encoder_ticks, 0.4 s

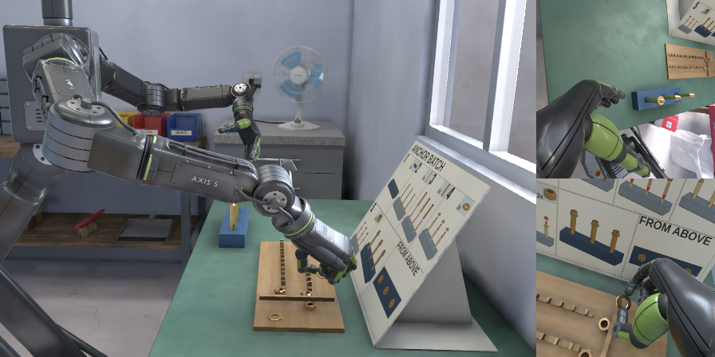R joints 27 72 -41 76 93 -36 15, 501 -486 60, 6 41 -91, 95 -31 -8, 11, tips 18 28 107, 18 63 109, 6 45 64, -10 41 58, -22 40 53. L joints 55 47 -50 77 110 -86 38, 467 182 189, -65 -67 -36, -68 31 66, 96, tips 15 12 123, 21 -106 124, 4 -106 125, -13 -107 122, -28 -104 102. Torso joints 439. Base. Camera 186 -1312 441, 24 94 -23, 97 -24 2
2355,2867,1580,2913,3107,1634,2223,11,18,28,107,18,63,109,6,45,64,-10,41,58,-22,40,53,2674,2582,1475,2922,3302,1075,2480,96,15,12,123,21,-106,124,4,-106,125,-13,-107,122,-28,-104,102,439,0,0,2048

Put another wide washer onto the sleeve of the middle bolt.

2300,2994,1582,3141,2953,1784,2388,0,17,32,105,19,57,106,6,45,64,-10,42,57,-21,40,53,2674,2581,1475,2922,3302,1075,2479,96,15,12,123,21,-106,124,4,-106,125,-13,-107,122,-28,-104,102,440,0,0,2048
